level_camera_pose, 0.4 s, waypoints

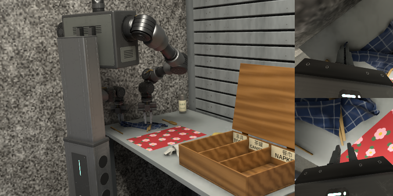R -27 575 2024, 0 100 0, 100 0 -2, 22. L -206 612 2179, 3 99 10, 96 0 -27, 3. Base. Camera 639, -1 21 98, 100 6 0
R493644756500600500600500498022 L449653795503599510596500473003 B500500500

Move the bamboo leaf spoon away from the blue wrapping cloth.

R491653753500600500600500494022 L449653795503599510596500473006
